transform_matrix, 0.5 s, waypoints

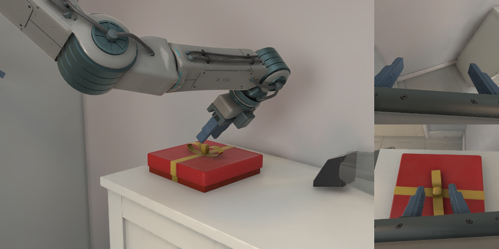R 582 -501 893, 10 67 -74, 99 -15 0, 40. L 655 314 974, 57 -62 -54, -68 -72 11, 110. Camera -283 -964 1138, 84 50 -22, 52 -86 0
right matrix: 0.109 0.989 0.097 0.582 0.729 -0.146 0.669 -0.501 0.676 -0.002 -0.737 0.893; gripper: 0.040
left matrix: 0.461 -0.680 0.570 0.655 -0.303 -0.724 -0.619 0.314 0.834 0.113 -0.540 0.974; gripper: 0.110

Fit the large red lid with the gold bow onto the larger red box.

right matrix: 0.110 0.989 0.097 0.575 0.728 -0.146 0.670 -0.551 0.677 -0.003 -0.736 0.986; gripper: 0.110
left matrix: 0.460 -0.680 0.571 0.655 -0.303 -0.724 -0.619 0.314 0.835 0.112 -0.539 0.974
